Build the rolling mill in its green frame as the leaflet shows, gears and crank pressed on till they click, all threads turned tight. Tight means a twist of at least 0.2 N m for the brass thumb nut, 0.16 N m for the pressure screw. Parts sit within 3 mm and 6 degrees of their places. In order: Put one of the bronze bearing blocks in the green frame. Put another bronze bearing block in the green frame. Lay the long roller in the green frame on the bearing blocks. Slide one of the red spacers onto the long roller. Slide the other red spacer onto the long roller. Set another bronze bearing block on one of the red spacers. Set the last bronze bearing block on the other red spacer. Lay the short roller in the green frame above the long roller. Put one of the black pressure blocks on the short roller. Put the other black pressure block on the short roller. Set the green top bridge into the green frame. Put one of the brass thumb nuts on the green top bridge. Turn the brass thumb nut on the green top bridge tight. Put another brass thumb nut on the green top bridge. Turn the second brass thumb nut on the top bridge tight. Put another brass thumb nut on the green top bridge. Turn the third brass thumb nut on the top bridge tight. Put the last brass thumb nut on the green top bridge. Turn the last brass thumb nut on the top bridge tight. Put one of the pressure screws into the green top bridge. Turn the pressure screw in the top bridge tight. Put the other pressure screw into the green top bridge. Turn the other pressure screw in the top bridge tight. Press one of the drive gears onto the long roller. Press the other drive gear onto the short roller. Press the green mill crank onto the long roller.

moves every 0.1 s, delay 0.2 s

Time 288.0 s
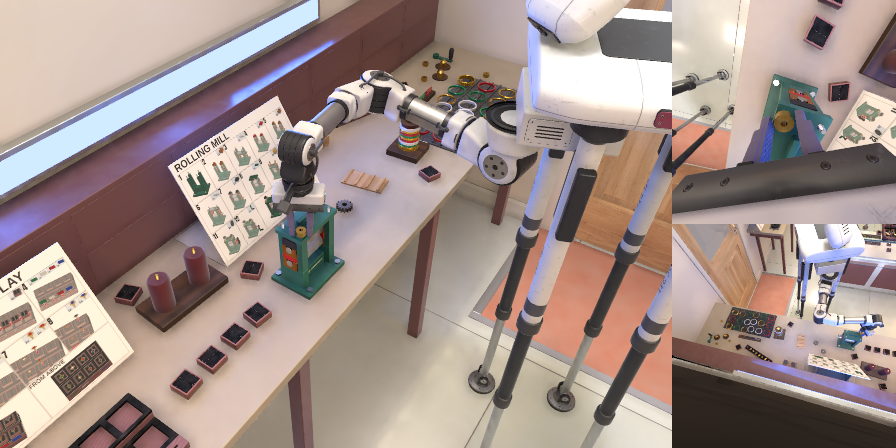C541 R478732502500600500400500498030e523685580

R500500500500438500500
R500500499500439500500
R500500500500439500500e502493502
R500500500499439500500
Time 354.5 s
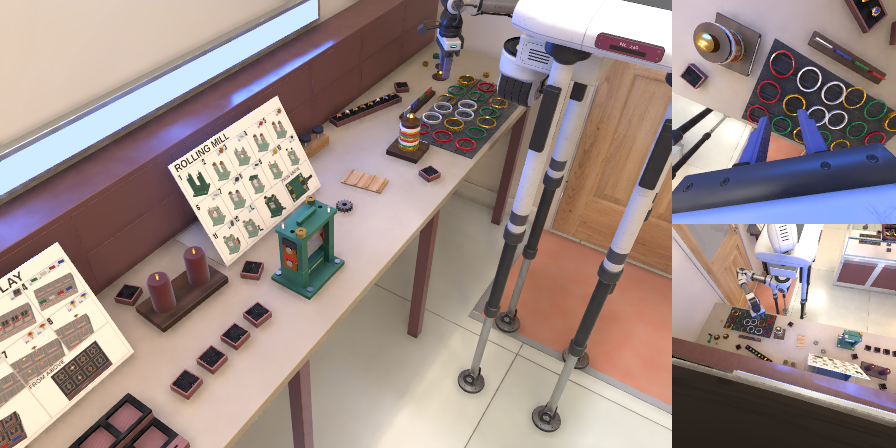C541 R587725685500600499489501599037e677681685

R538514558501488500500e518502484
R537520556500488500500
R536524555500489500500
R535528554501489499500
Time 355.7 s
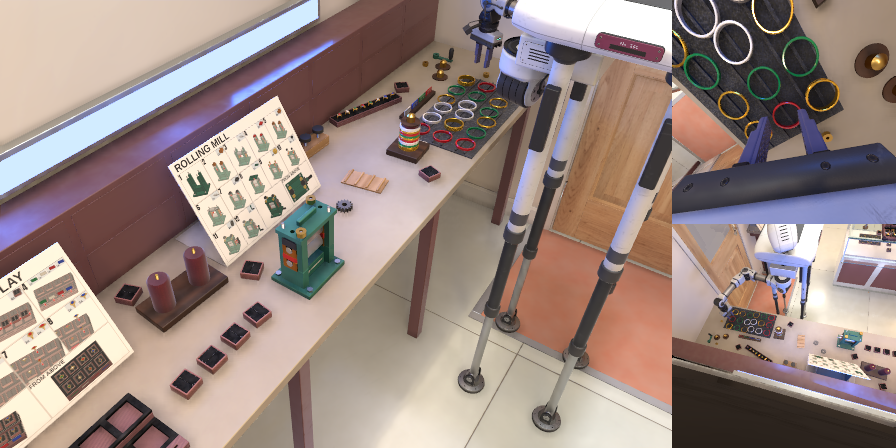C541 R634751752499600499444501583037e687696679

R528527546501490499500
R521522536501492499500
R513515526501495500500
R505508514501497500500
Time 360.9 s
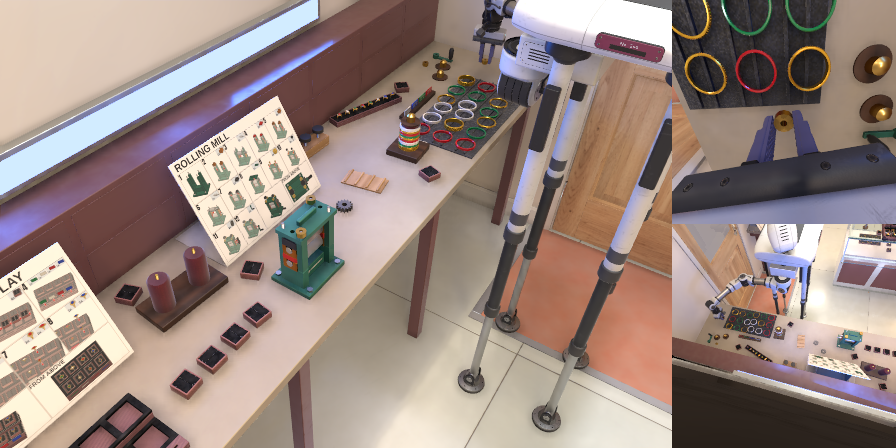C541 R639756769500600501409500540023e676698688

R468471444499483501500
R468470444499483501500
R468470444499483500500
R468470445499483500500
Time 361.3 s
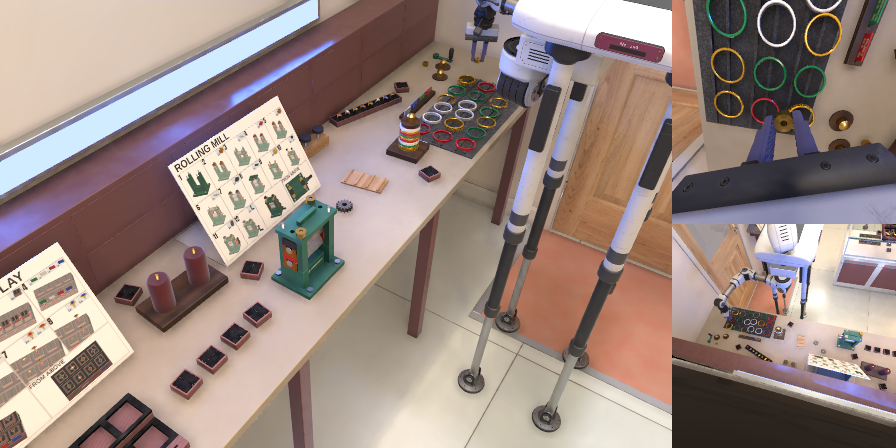C541 R628746749500600501402500521023e686693679

R468471444499483501500
R467472444499484501500
R467474443499483500500
R466478442499483500500
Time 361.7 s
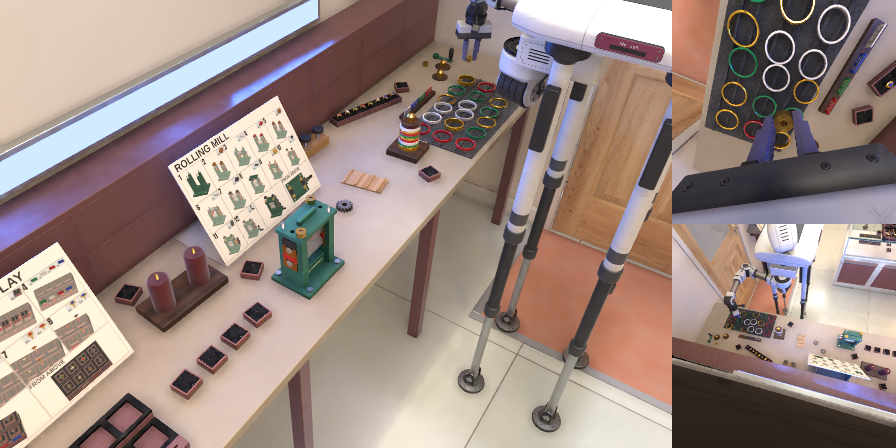C541 R614734727500600501400500497023e689687676

R465483441499483500500
R465488440499483500500
R465492439499483500500
R464496439499483501500
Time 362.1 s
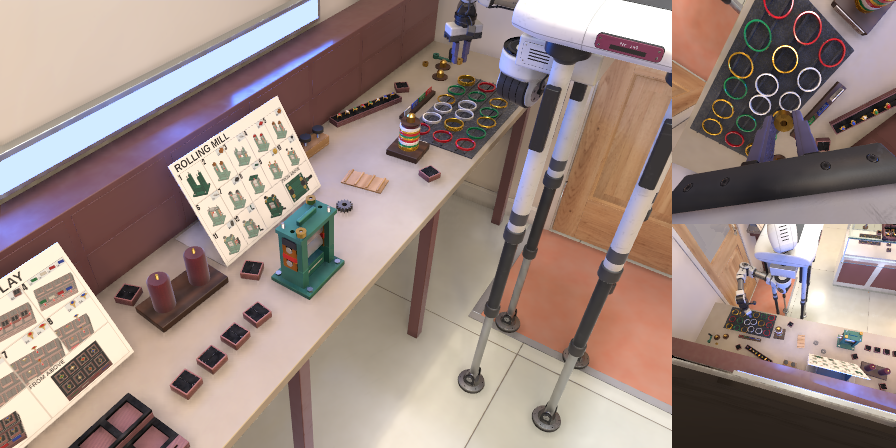C541 R599724700501600501404501471023e686681677

R463498439499483501500
R463499438499483501500
R464500438499483500500
R464500438499483500500e440480523
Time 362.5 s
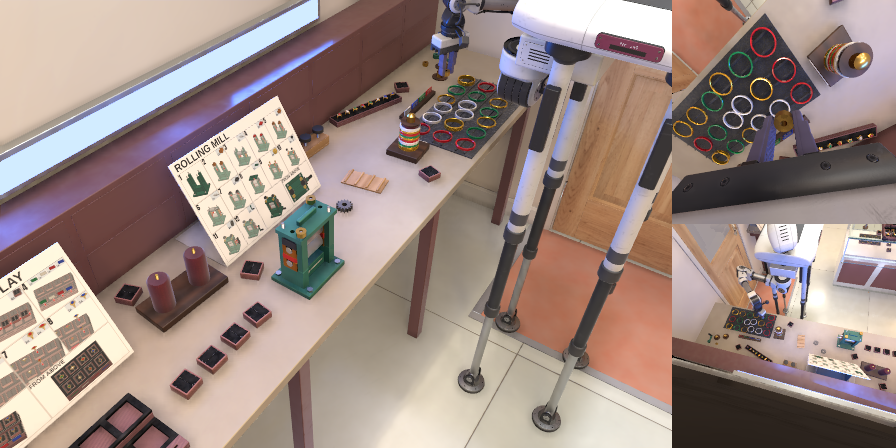C541 R586723679500600501413501452023e675678685

R464499438499483501500e432478518
R463499438499483501500e425478514
R463500438499483501500e419480508
R463500438499483500500e410493505
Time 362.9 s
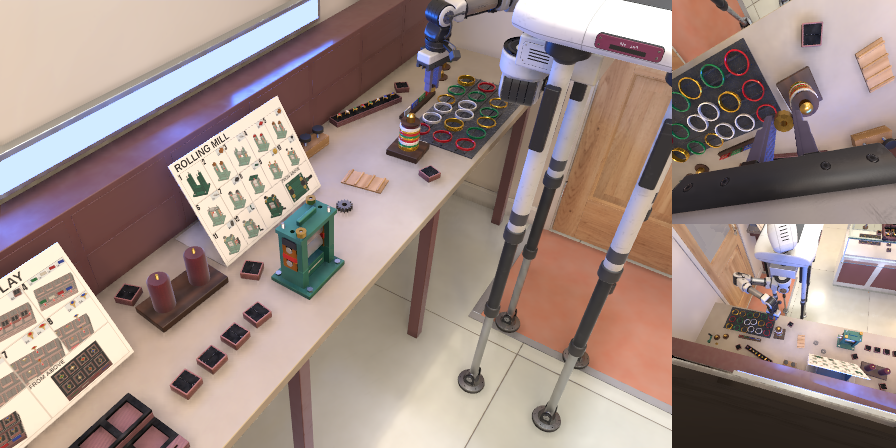C541 R570722651500600501428501430023e652669695

R464499437499483500500e406499497
R464499437499483501500e406504488
R464500438499483501500e408508478
R464500437499483500500e414506470
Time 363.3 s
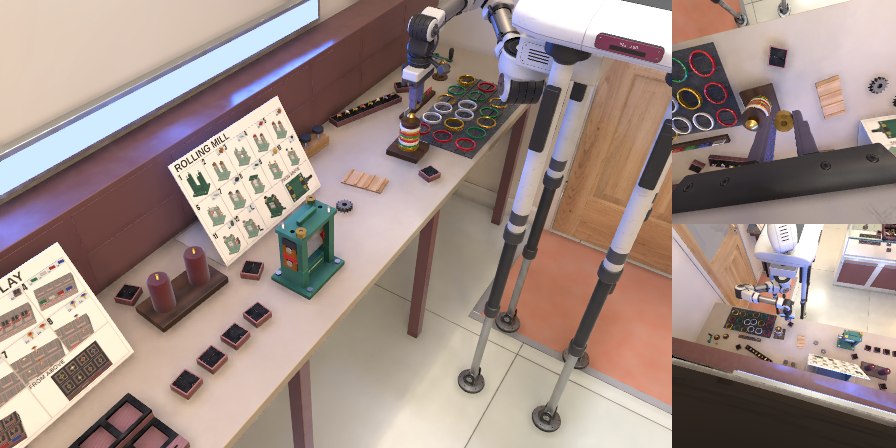C541 R555722626501600501447501415023e616665697

R464500438499483500500
R465500438500483501500
R465500438500483501500
R464500438499483501500
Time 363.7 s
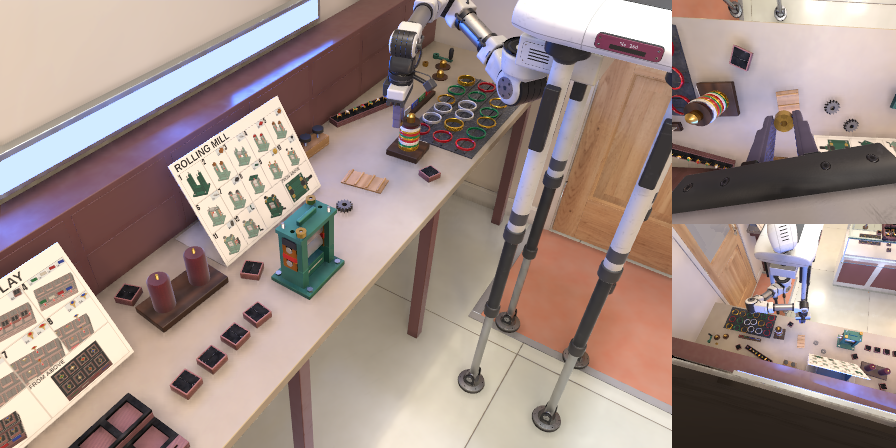C541 R540723601501600501469501405023e581666686

R464500438499483500500
R464500438499484500500
R465500438500484501500
R464500438500483501500
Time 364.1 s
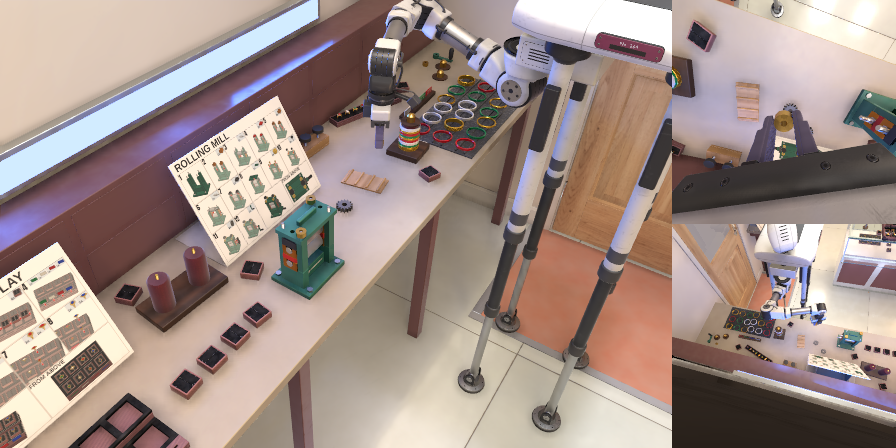C541 R526723576501600501492501400023e557666665

R464500438499483501500
R464500438499483501500
R465501439499483501500
R467501442500484501500
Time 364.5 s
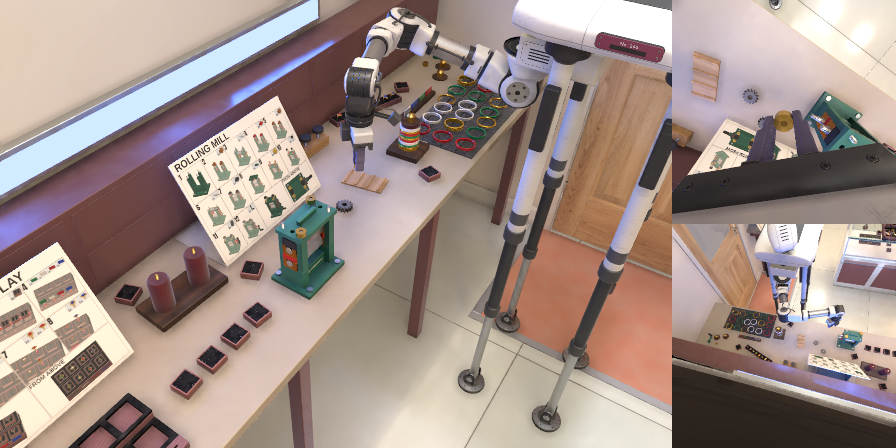C541 R513722555500600501513501401023e543669640

R470501448500486500500
R476500459500489501500e501502449
R482500472499492501500e503499464
R490499486
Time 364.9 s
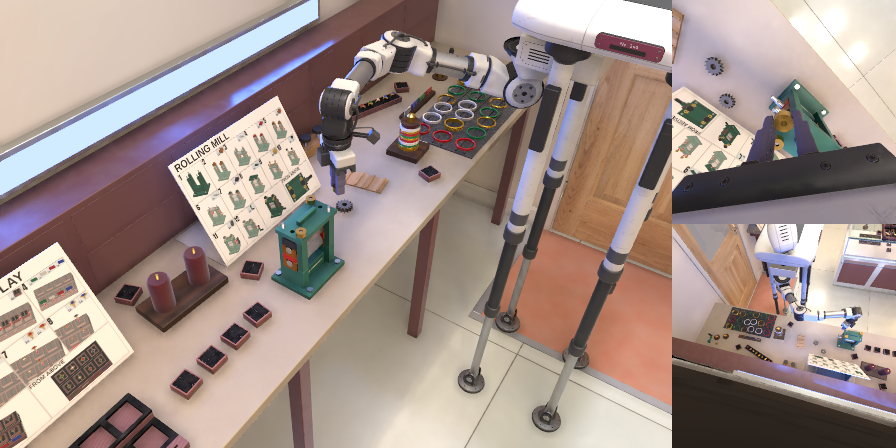C541 R499722531501600501534500406023e537673613

hold
R499500499
hold
hold
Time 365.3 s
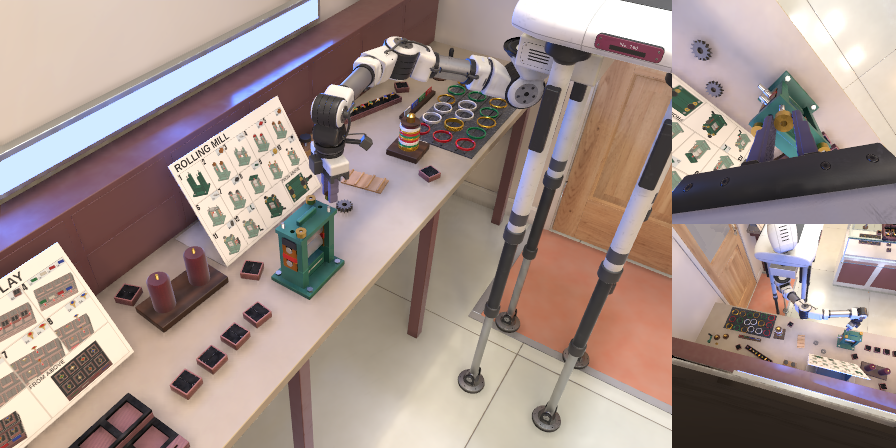C541 R495722524500600500541500409023e538673603

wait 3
R499503501500495500500
R498506501500491500500
R498510502500487500500
R498511502500485500500
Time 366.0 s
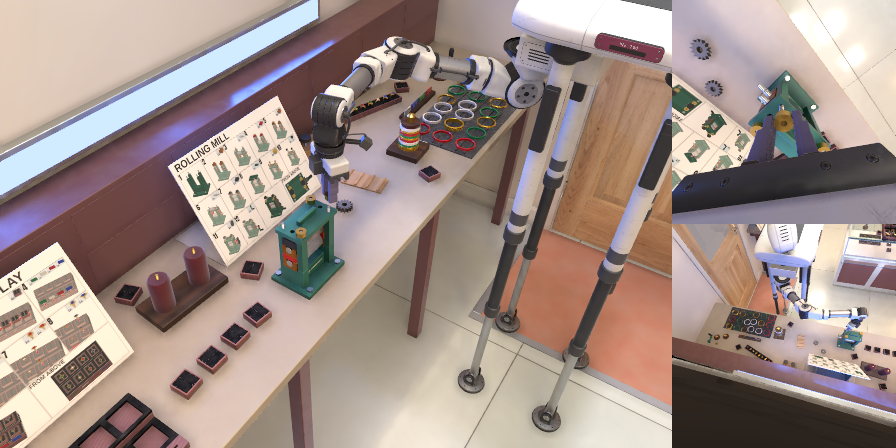C541 R494723524500600500543500410023e538673603

R499511502500487500500
R500509501500491500500
R500507500
R500506500
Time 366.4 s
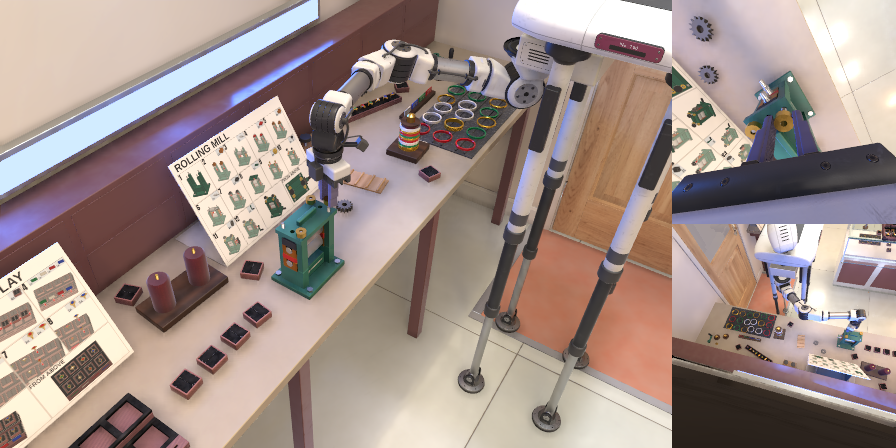C541 R494727524500600500559500419023e537676604

R500504500
hold
hold
R500503500500499500507
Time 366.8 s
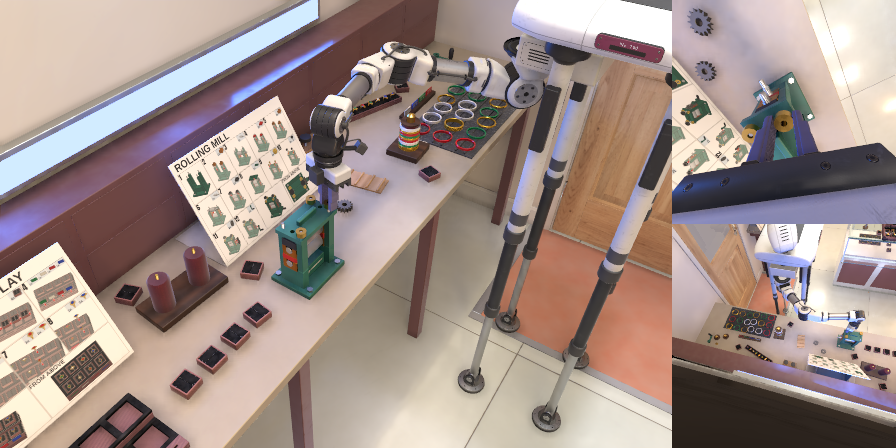C541 R494730525499600500562500422023e537677605

R500505500500503500500
R500504500500525500500
R500501500500548500500
R500501500500560500500
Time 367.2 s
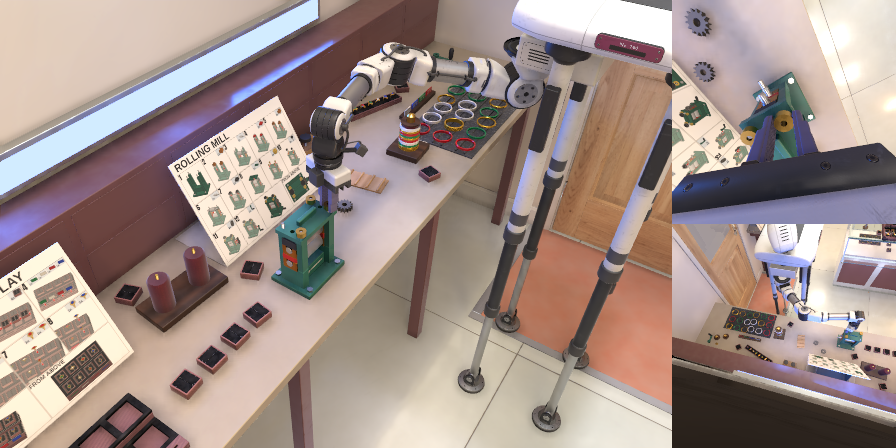C541 R494731525499600500561500421023e537678605

R500501500500562500500
R500501500500562500500
R500501500500562500500
R500501500500562500500
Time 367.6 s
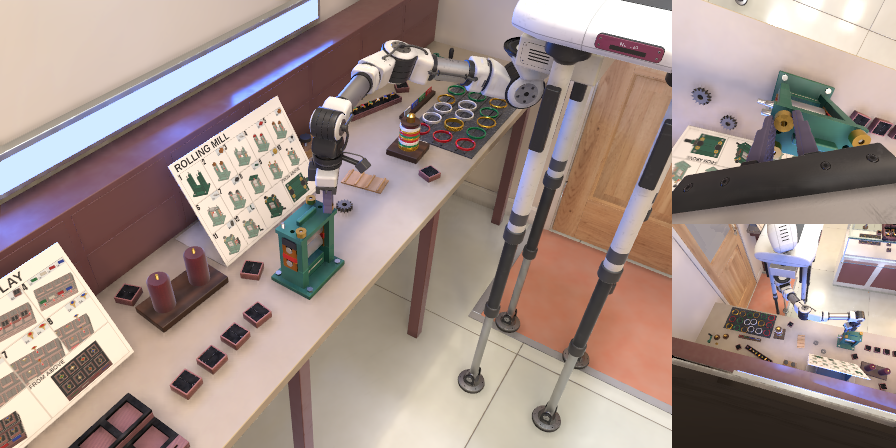C541 R494731525500600500479500402024e537676604

R500501500500562500500e503490500
R500501500500562500500
R500501500500563500500
R500501500500563500500
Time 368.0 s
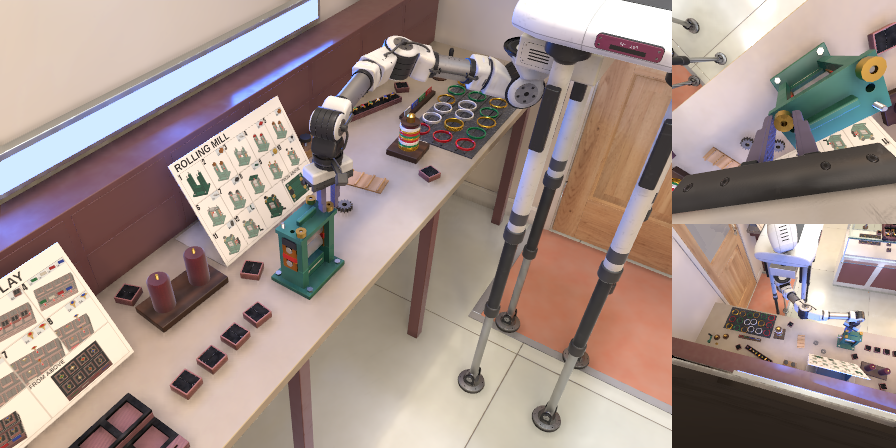C541 R494731525500600500411500454024e538673604

R500501500500562501500
R500501500500562500500
R500501500500563500500
R500501500500563500500
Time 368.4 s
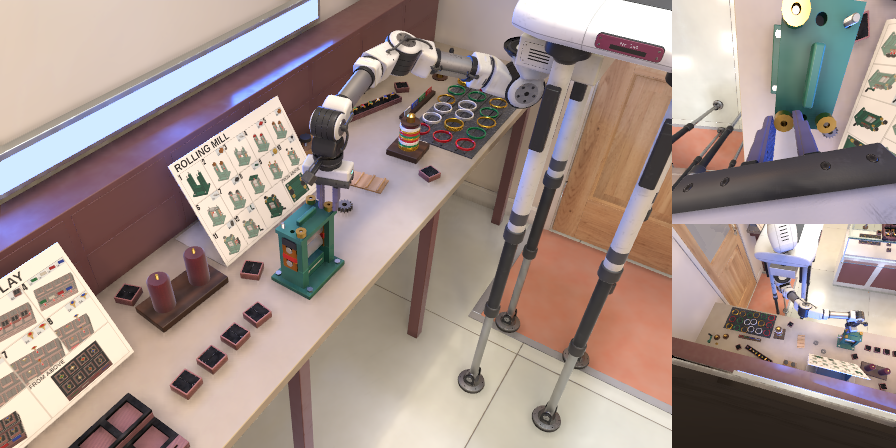C541 R494731525500600499408500540024e539670603

R499501500500562500500e505488496
R499501500500562500500e502494497
R499501500500563500500
R499501500500563500500e500499499
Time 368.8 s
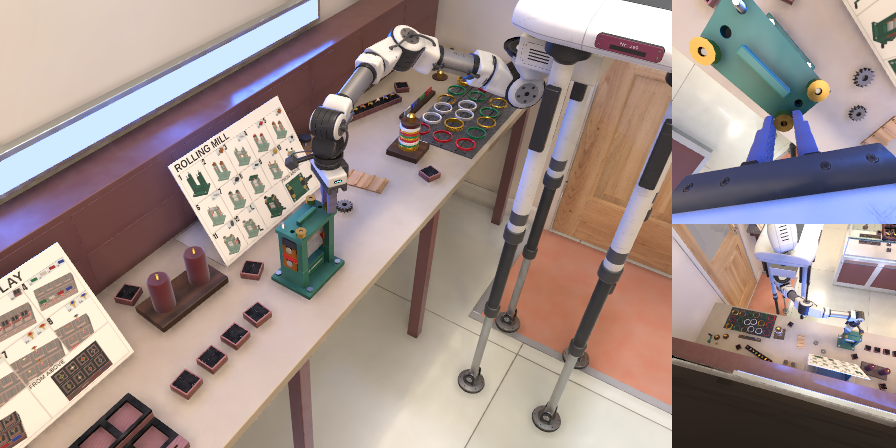C541 R494731525500600499473501596024e540666603

R499501500501562500500e500503501
R499501500501562500500
R499501500500563500500e499502500
R499501501500563500500
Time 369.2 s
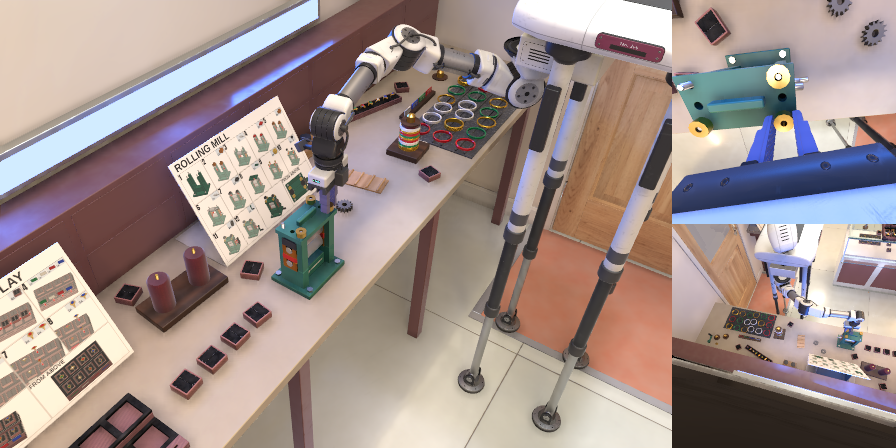C541 R494731524500600499558501582024e540665602

R499501501500558500510e500499500
R500501501500538500506
hold
hold
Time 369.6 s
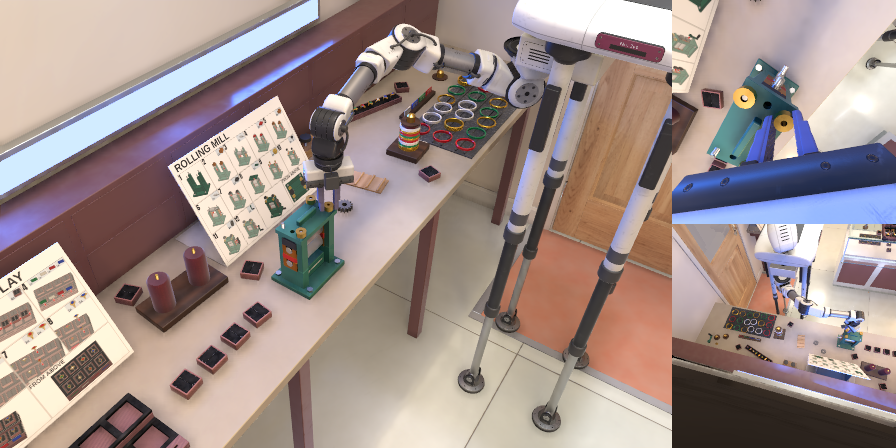C541 R494731524500600499599500512024e540665602

hold
R500499499500500500500
hold
hold
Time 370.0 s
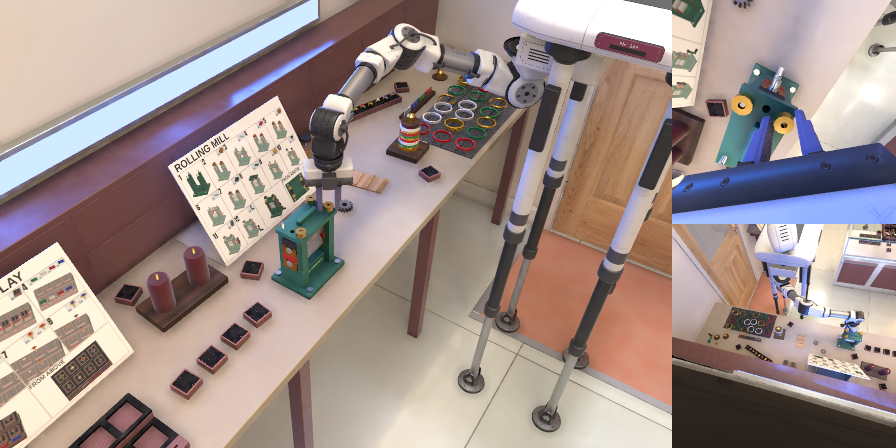C541 R494732525500600499600500506030e540665602

hold
R500500500500476500500
R500500500500451500500
R499500501500439500500
R500500501500439500500
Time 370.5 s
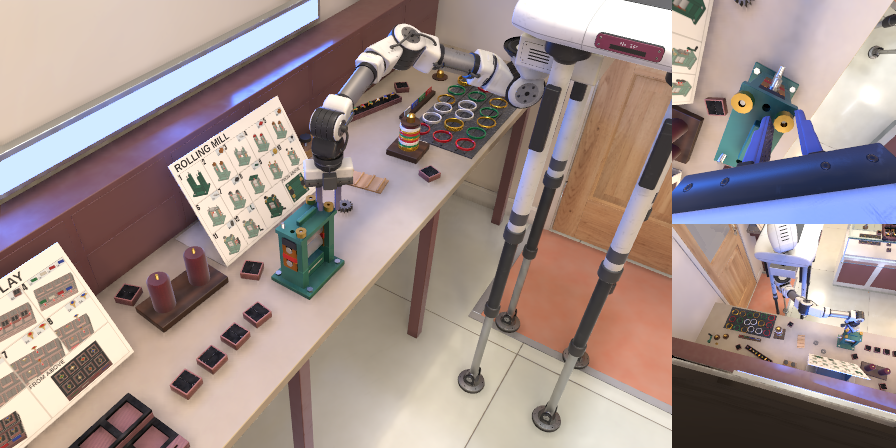C541 R494731524500600499599500517030e540665602

R500500500500439500500
R500501500500439500500
R499501500500439501500
R500500500500439501500
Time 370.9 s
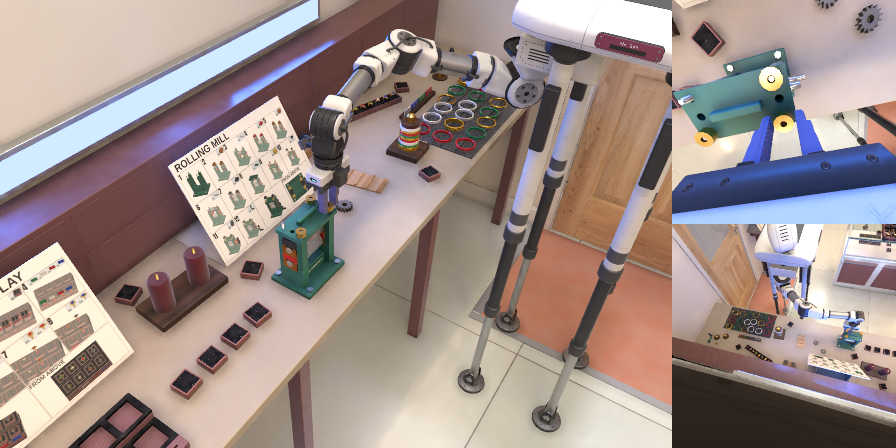C541 R494731525500600499551500586030e539669603

R500500500500438500500
R500500500500438500500
R500501500500439500500
R500500500500439500500
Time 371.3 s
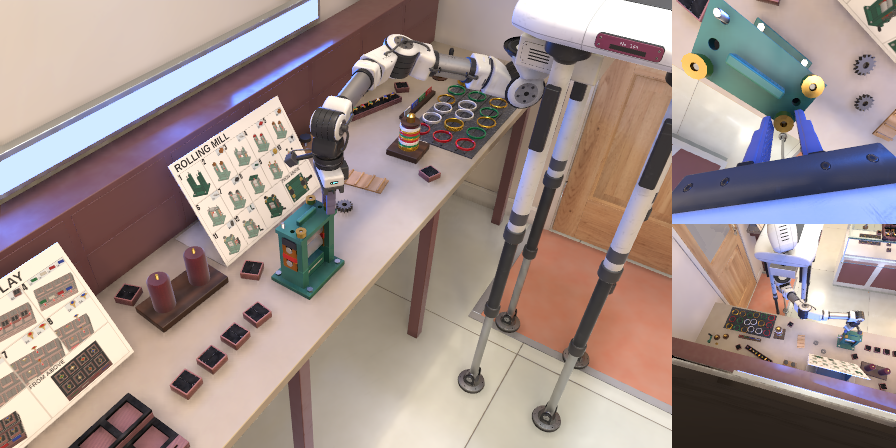C541 R494731525500600499467500594030e538673604

R500500500500439500500
R500500500500439500500
R500500500500438500500
R500500500500438500500
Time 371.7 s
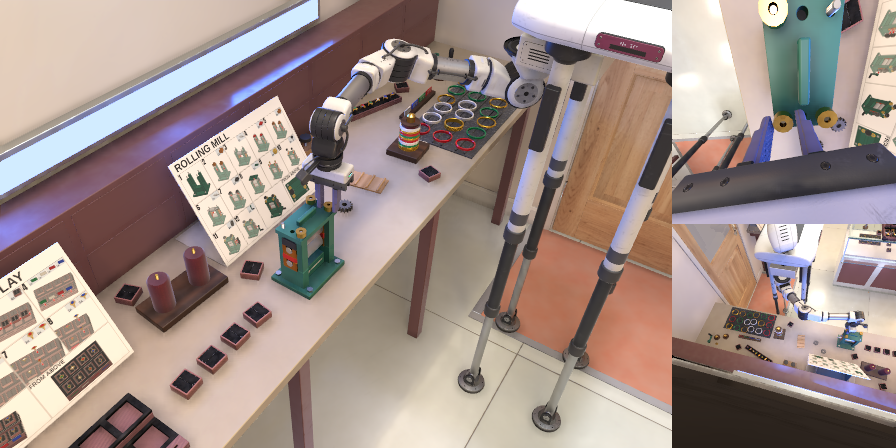C541 R493731525500600499406500535030e537676605

R500500500500439500500
R500500500500439500500
R500500500500439500500
R500500500500439500500
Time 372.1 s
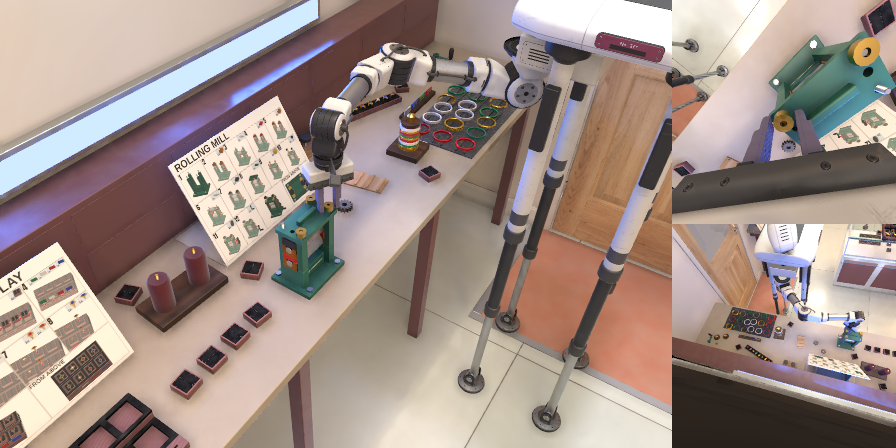C541 R494731525500600499413499451030e536678605

R500500500500439500500
R500500500500438500500
R500501500500438500500
R500501500500443500491
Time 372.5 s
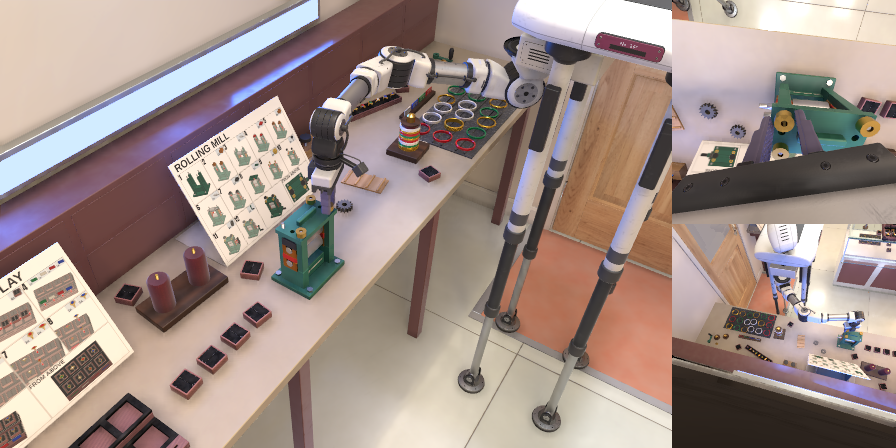C541 R494731525500600499471499404030e536680605

R500500500500463500500
hold
hold
R500500500500500500500
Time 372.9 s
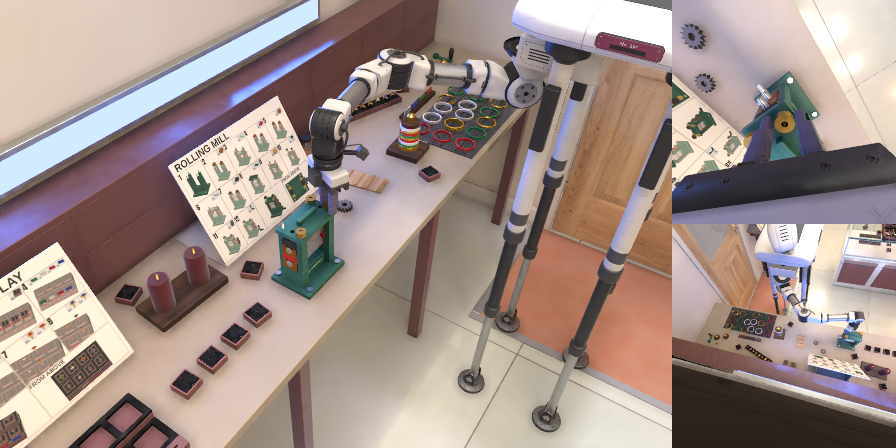C541 R494732525500600499550499414030e536682605

hold
R499500500500504500500
R499500500500524500496
R499500500500546500500
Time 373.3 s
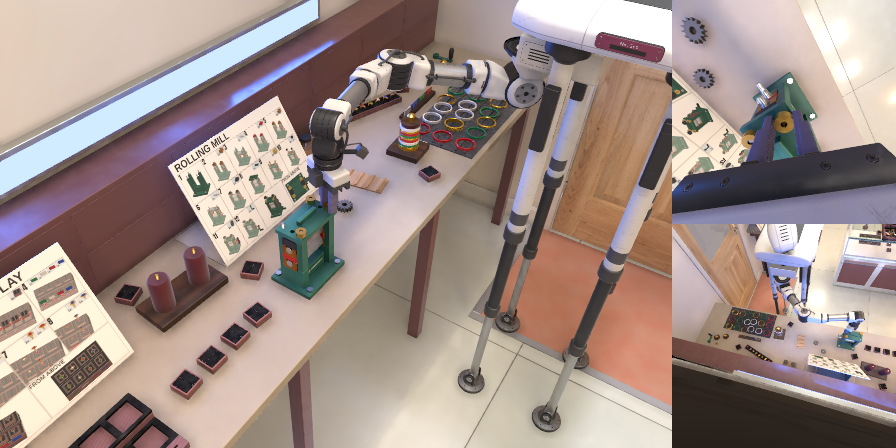C541 R494731525500600499555499417024e536682605

R499500500500559500500
R499500500500562500500
R499500500501563500500
R499500500501562500500
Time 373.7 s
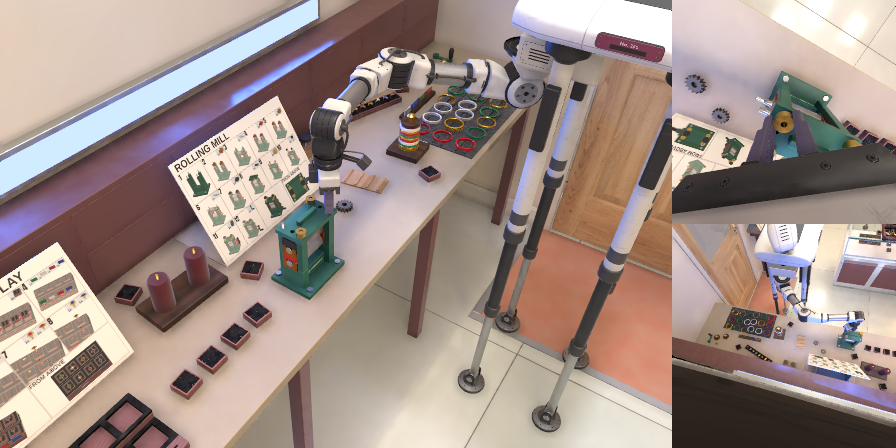C541 R494731524500600499495499400024e536681605

R499500500500562500500
R499500500500562501500
R499500500500562500500
R500500500500562500500
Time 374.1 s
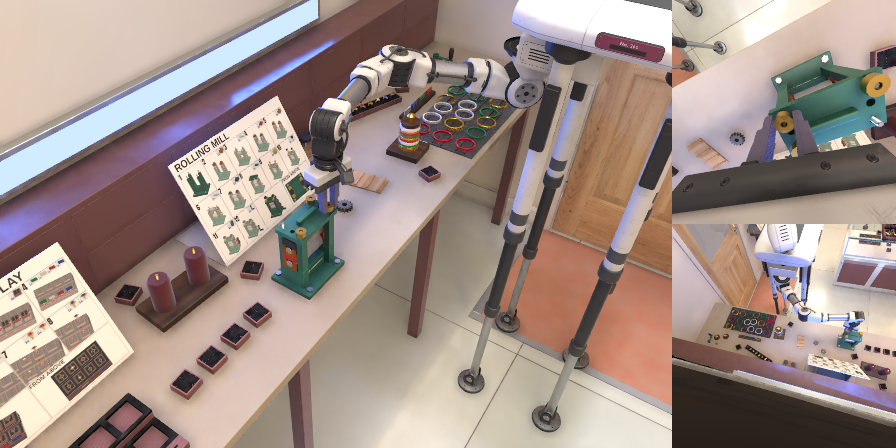C541 R494732524500600499420500440024e536679605

R500500500500563500500
R500500500500562500500
R500500500501561500500
R500500500501561500500
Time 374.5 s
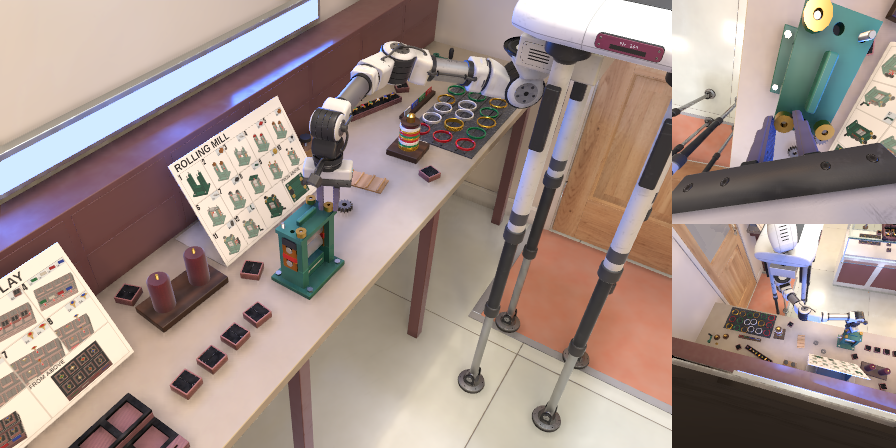C541 R494732524500600499403500524024e537677605

R500500500500562500500
R500500500500562500500e503489499
R500500500500561500500
R500500500500561500500
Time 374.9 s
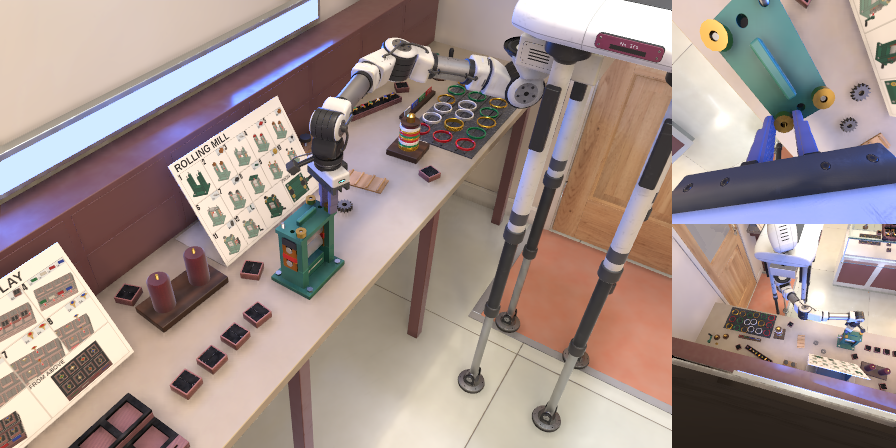C541 R494732524500600499456501590024e537675604

R500500500500561500500
R500500500501562500500
R500500500500562500500
R500500500500561500500
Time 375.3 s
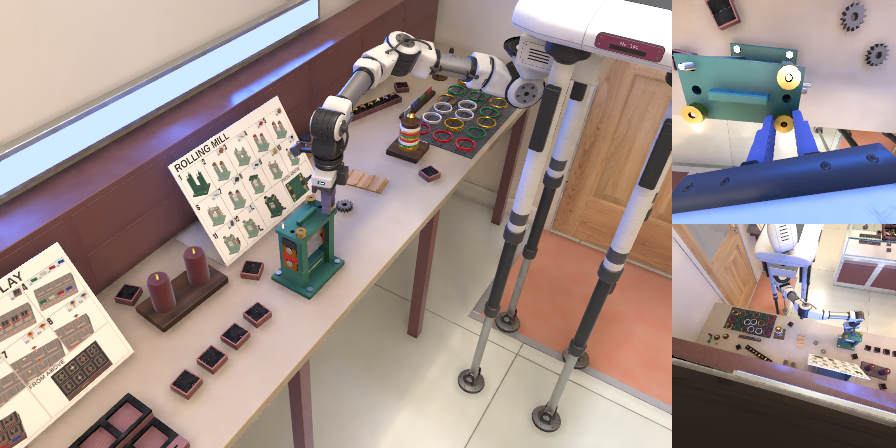C541 R494732525500600499540501592024e538670604

R500500500500561500500
R500500500500557500510
R500500500500537500506
R500500500500515500500
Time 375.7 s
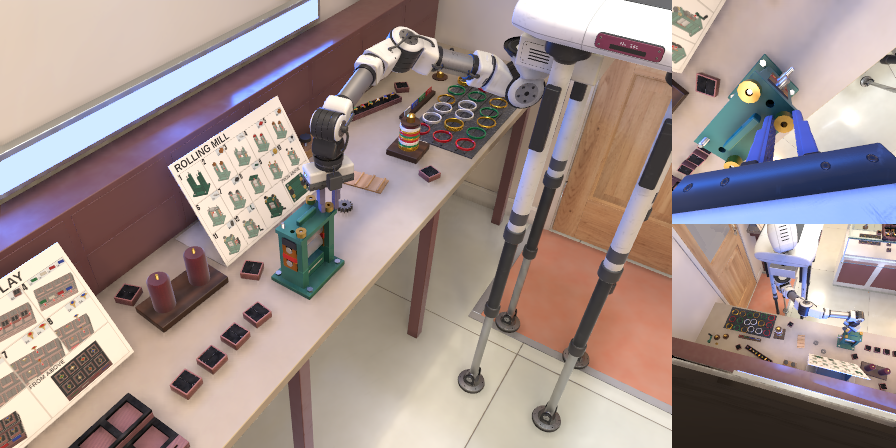C541 R494732525499600499596501529024e540667603

hold
hold
hold
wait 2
R500500500500476500500
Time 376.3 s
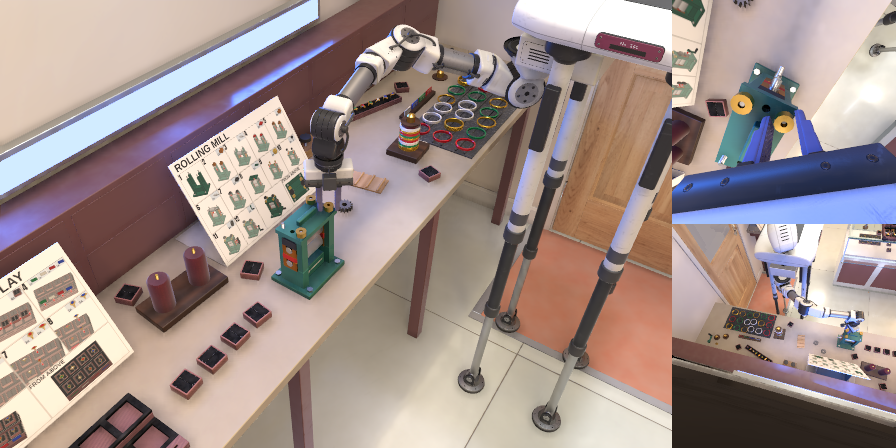C541 R494732525499600499600501506030e540666602

R500500500500452500500
R500500501500440500500
R499499500500439500500
R500500500500439500500
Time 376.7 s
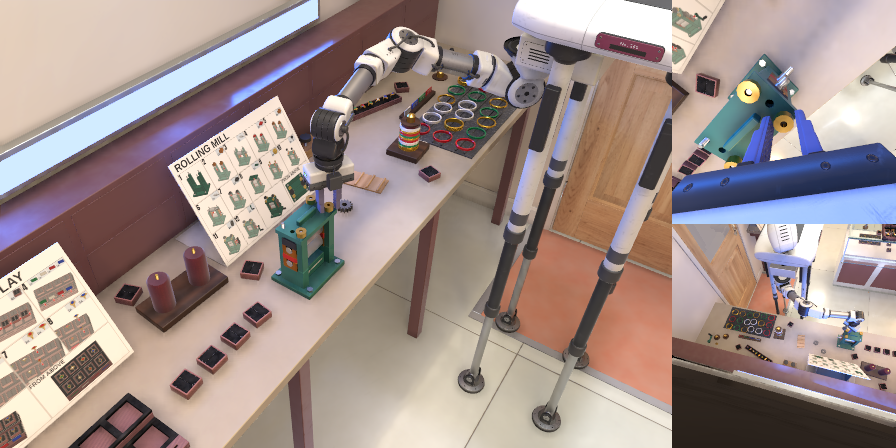C541 R494732525500600499588501547030e540667603

R500500500500439500500
R500500500500438500500
R500500500500438500500
R500501500500439501500
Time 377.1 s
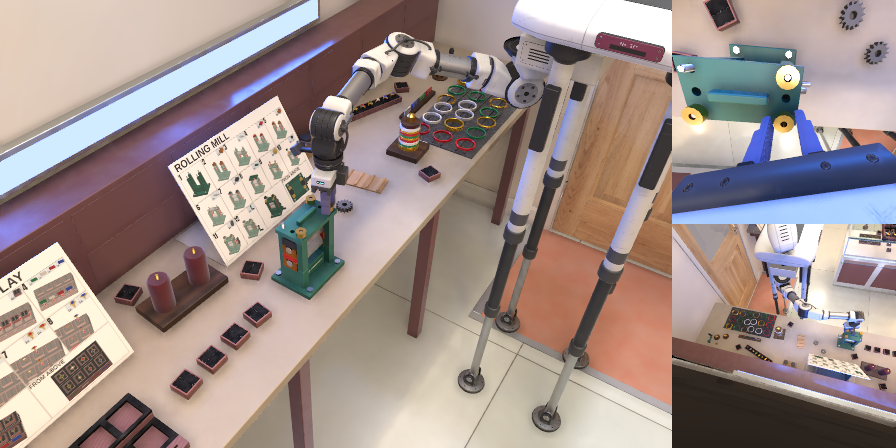C541 R494732525500600499531501595030e538671604

R500500500500439501500
R500500500500439500500
R500500500500439500500
R500501500500438500500
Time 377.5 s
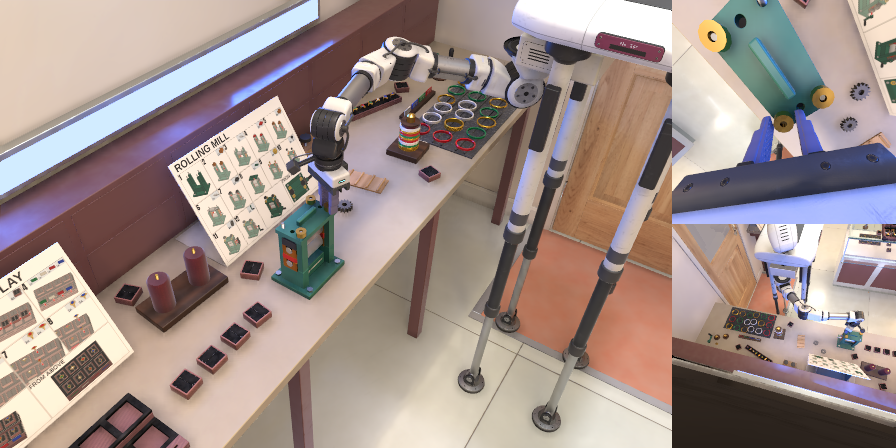C541 R494732525499600499438500579030e537674605

R500500500500438500500
R500500500500439500500
R500500500500439500500
R500500500500439500500
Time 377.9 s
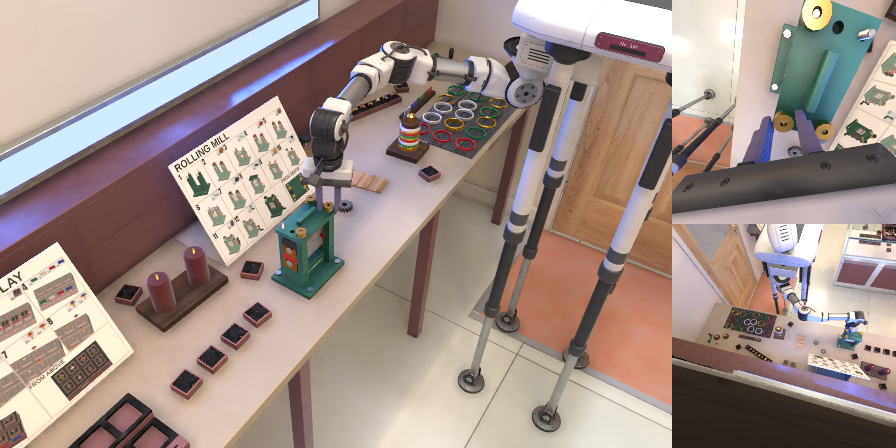C541 R494732525500600499400500503030e537677605

R500500500500439500500
R500500500500439500500
R500500500500438500500
R500500500500438500500
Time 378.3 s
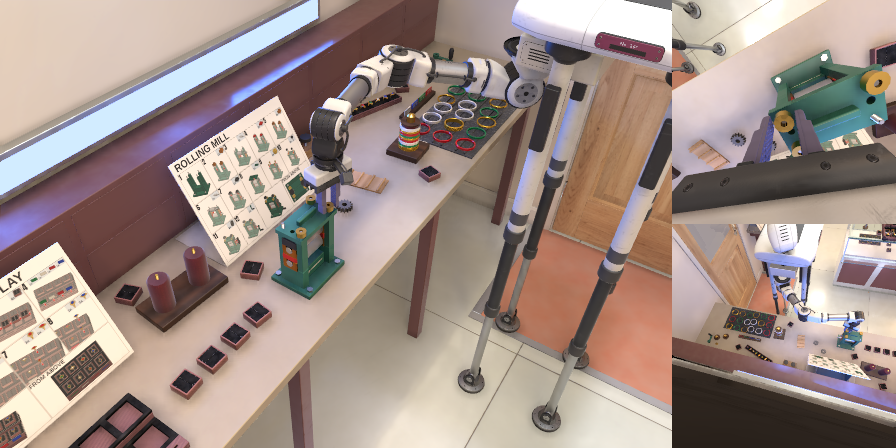C541 R494732525500600499426499433030e536679605

R500500500500439500500
R500501500500439500500
R500500500500443500491
R500500500500463500500
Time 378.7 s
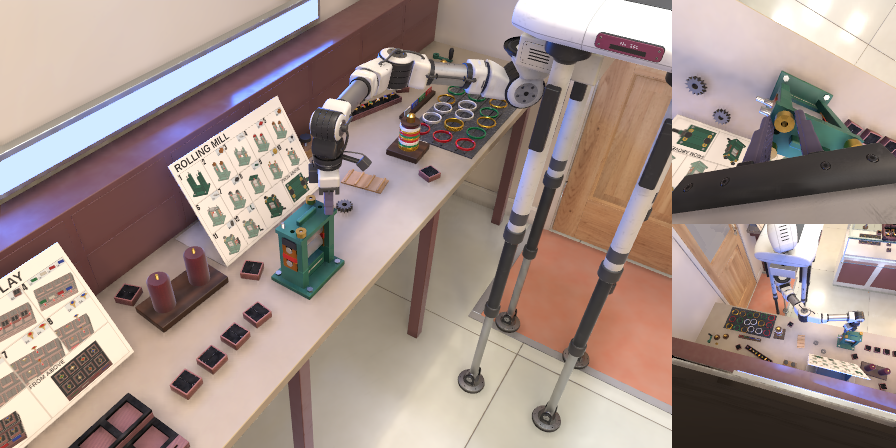C541 R494732525500600499514499401030e536681605

R500500500500485500500
hold
R499500500500504500500
R499500500500524500496
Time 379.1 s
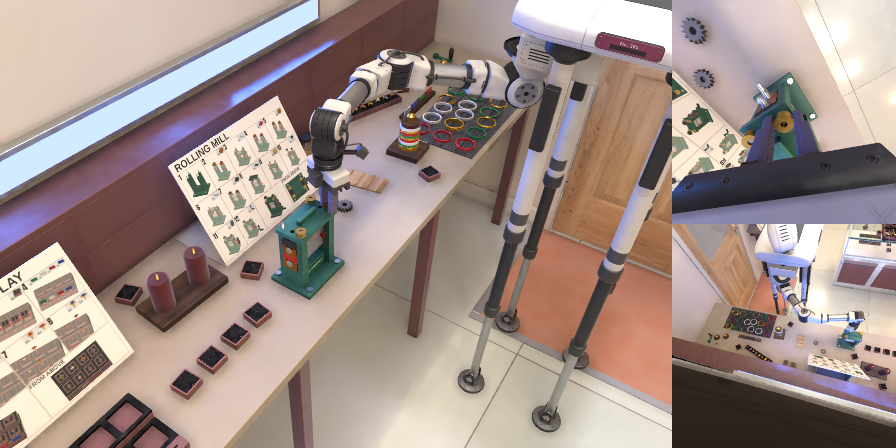C541 R494732525500600499555499417024e536682605

R499500500500547500500
R499500500500559500500
R499500500500562500500
R499500500501562500500
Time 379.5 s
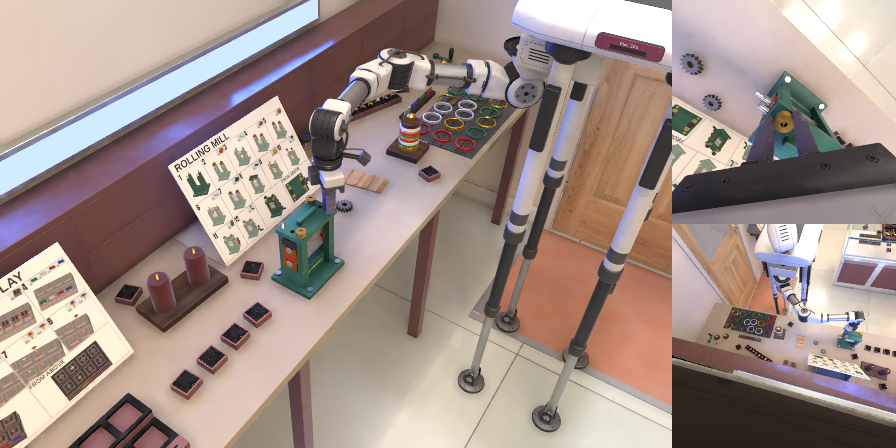C541 R494732525500600499516499401024e536682605

R499500500501562500500
R499500500500562501500
R500500500500563501500
R500500500500563500500
